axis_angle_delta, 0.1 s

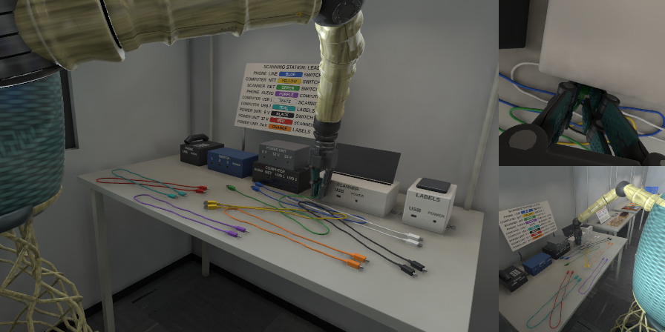R 850 -334 826, 0 0 -100, 6 -100 0, 13. Base. Camera -68 -806 1188, 73 62 -27, 66 -75 4

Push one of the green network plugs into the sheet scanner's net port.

position: 0.0 0.0 0.1; rotation: 0.48 -0.87 0.14 0.3; gripper: 0.7
base: 0.0 0.0 0.0
